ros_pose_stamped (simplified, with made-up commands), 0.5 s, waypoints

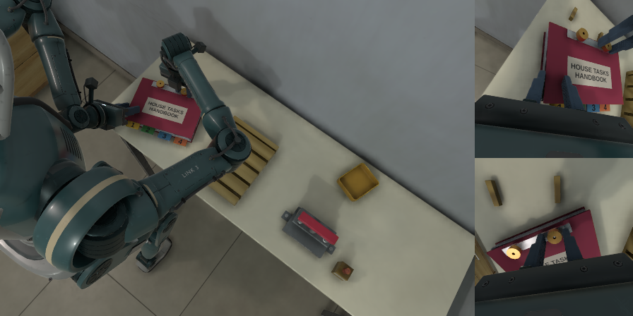R 475 -43 855, 1 0 -100, 13 -99 0, 31. L 335 53 847, 71 -6 -70, 18 -94 27, 31. Base. Camera 98 -436 1755, 31 14 -94, 57 -82 6
right_pose: {position: {x: 0.4752, y: -0.0434, z: 0.8552}, orientation: {x: -0.998, y: -0.066, z: -0.003, w: 0.002}}
right_gripper: {position: 0.0308}
left_pose: {position: {x: 0.3353, y: 0.0530, z: 0.8470}, orientation: {x: 0.912, y: 0.139, z: 0.375, w: 0.092}}
left_gripper: {position: 0.0305}
base: {forward: 0.0000, left: 0.0000, turn_left: 0.000}

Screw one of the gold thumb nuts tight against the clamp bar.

right_pose: {position: {x: 0.4761, y: -0.0440, z: 0.8548}, orientation: {x: -0.908, y: -0.419, z: -0.002, w: 0.002}}
left_pose: {position: {x: 0.3354, y: 0.0542, z: 0.8429}, orientation: {x: 0.915, y: 0.131, z: 0.370, w: 0.089}}
left_gripper: {position: 0.0300}
base: {forward: 0.0000, left: -0.0001, turn_left: 0.000}
